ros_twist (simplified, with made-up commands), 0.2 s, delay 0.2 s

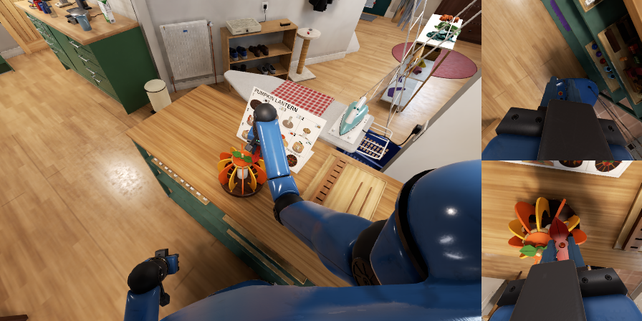R 603 -257 1075, 10 0 -100, -64 -76 -7, 26. L 322 173 948, 37 -6 -93, -18 -98 0, 22. Base. Camera 101 -22 1741, 57 -18 -80, -30 -95 0

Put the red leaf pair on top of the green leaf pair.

right_twist: {linear: {x: 0.026, y: 0.098, z: -0.010}, angular: {x: -0.02, y: 0.26, z: -0.19}}
right_gripper: {position: 0.000}
left_twist: {linear: {x: 0.000, y: 0.000, z: 0.000}, angular: {x: 0.00, y: 0.00, z: 0.00}}
left_gripper: {position: 0.022}
cmd_vel: {linear: {x: 0.000, y: 0.000}, angular: {z: 0.00}}
